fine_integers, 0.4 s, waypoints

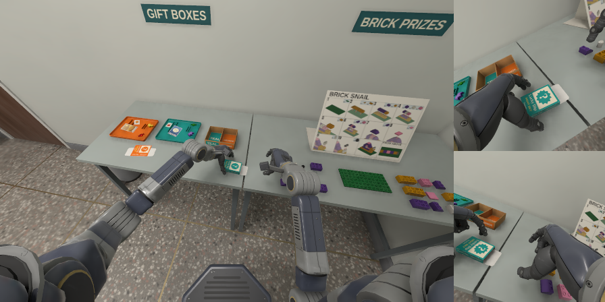R 518 -166 108, 35 26 -90, 93 -24 28, 43, tips 15 7 125, 15 87 126, 6 43 74, -10 40 66, -21 39 59. L 572 -3 37, -9 -33 -94, -95 30 -2, 88, tips 15 5 125, 23 -98 126, 6 -98 125, -10 -40 66, -21 -39 59. Base. Head 0 49. Camera 112 0 650, 66 0 -75, 0 -100 0
51754,-16593,10753,23662,19221,6932,4292,1511,703,12451,1532,8676,12579,613,4314,7386,-984,3991,6578,-2128,3860,5934,57200,-303,3745,16823,-23080,3130,8797,1496,459,12454,2340,-9838,12579,619,-9838,12527,-971,-4030,6605,-2126,-3896,5941,0,0,0,8,8487

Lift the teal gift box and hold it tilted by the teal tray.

51769,-16555,10735,23712,19229,7022,4340,1473,704,12398,1439,8725,12570,615,4397,7311,-989,3982,6581,-2056,3874,5902,57489,-306,2533,17132,-22871,3178,7356,1496,-441,12454,2340,-9038,12579,619,-8838,12527,-956,-4040,6577,-2146,-3899,6021,20,36,0,31,8492
